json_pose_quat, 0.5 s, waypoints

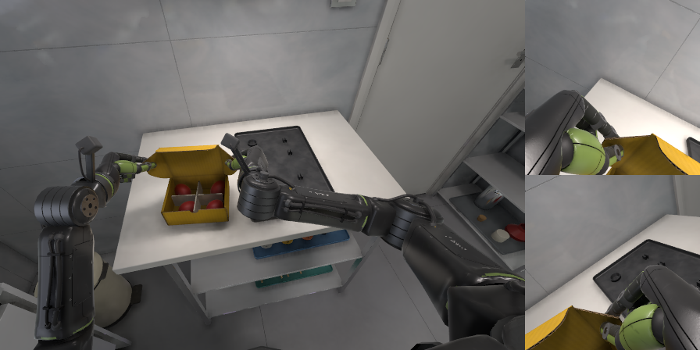R 553 -44 962, 67 53 -52, 62 -78 0, 0, tips 14 39 124, 17 51 126, 7 44 66, -10 41 59, -22 40 54. L 584 158 965, 49 -69 -54, -81 -58 0, 0, tips 14 -42 124, 16 -54 126, 6 -44 66, -9 -41 59, -22 -41 53. Base. Head -13 46. Camera 101 -18 1372, 67 -16 -72, -23 -97 0
{"right": {"position": [0.553, -0.044, 0.962], "rotation": [0.160, -0.823, -0.290, -0.462], "gripper": 0.000, "thumb": [0.014, 0.039, 0.124], "index": [0.017, 0.051, 0.126], "middle": [0.007, 0.044, 0.066], "ring": [-0.010, 0.041, 0.059], "little": [-0.022, 0.040, 0.054]}, "left": {"position": [0.584, 0.158, 0.965], "rotation": [0.222, 0.780, -0.400, 0.427], "gripper": 0.000, "thumb": [0.014, -0.042, 0.124], "index": [0.016, -0.054, 0.126], "middle": [0.006, -0.044, 0.066], "ring": [-0.009, -0.041, 0.059], "little": [-0.022, -0.041, 0.053]}, "base": [0.000, 0.000, 0.000], "head": [-0.231, 0.803]}

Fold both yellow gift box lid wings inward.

{"right": {"position": [0.530, -0.005, 0.949], "rotation": [0.109, -0.825, -0.168, -0.528], "thumb": [0.016, 0.043, 0.123], "index": [0.018, 0.046, 0.124], "ring": [-0.011, 0.041, 0.059], "little": [-0.021, 0.040, 0.054]}, "left": {"position": [0.551, 0.127, 0.952], "rotation": [0.176, 0.798, -0.285, 0.500], "thumb": [0.016, -0.047, 0.122], "index": [0.017, -0.047, 0.123], "ring": [-0.010, -0.041, 0.059], "little": [-0.021, -0.041, 0.053]}, "base": [0.001, 0.000, -0.001]}
